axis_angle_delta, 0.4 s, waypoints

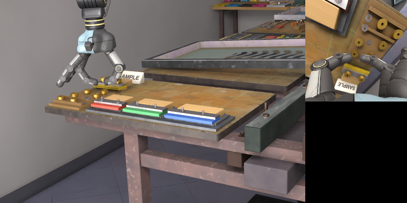R 483 269 43, 1 -1 -100, -90 43 -2, 18, tips 0 -22 158, 30 124 157, 0 19 160, -30 125 157. Base. Camera 295 -1281 431, 21 94 -28, 97 -24 -6

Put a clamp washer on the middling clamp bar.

position: -0.5 4.0 -1.8; rotation: 0.11 0.06 -0.99 3.3; gripper: 1.8; thumb: 0.0 0.0 0.0; index: 0.0 0.0 0.0; middle: 0.0 0.0 0.0; ring: 0.0 0.0 0.0
base: 0.0 0.0 0.0
